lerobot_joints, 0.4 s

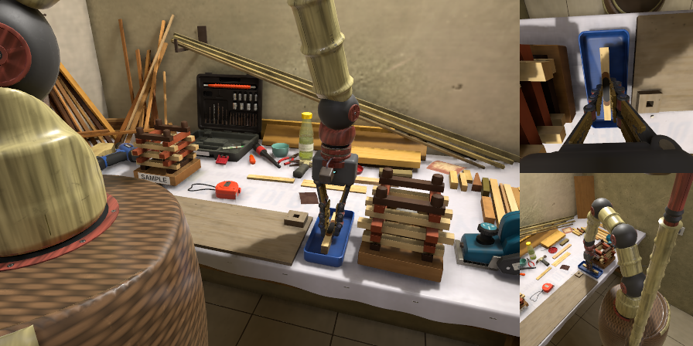R joints 46 35 40 81 1 24 -29, 428 -405 37, 0 0 -100, 30 95 0, 14. Torso joints 415. Base. Camera -325 -288 503, 92 6 -40, 5 -100 -3
{"j1.pos": 45.7, "j2.pos": 34.8, "j3.pos": 40.2, "j4.pos": 80.8, "j5.pos": 0.6, "j6.pos": 24.0, "j7.pos": -28.6, "grip.pos": 10, "t1.pos": 415.1, "forward.pos": 0.0, "left.pos": 0.0, "turn_left.pos": 0.0}

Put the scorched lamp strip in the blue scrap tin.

{"j1.pos": 45.7, "j2.pos": 36.2, "j3.pos": 40.4, "j4.pos": 79.8, "j5.pos": 0.6, "j6.pos": 23.2, "j7.pos": -28.6, "grip.pos": 0, "t1.pos": 415.1, "forward.pos": 0.0, "left.pos": 0.1, "turn_left.pos": 0.0}
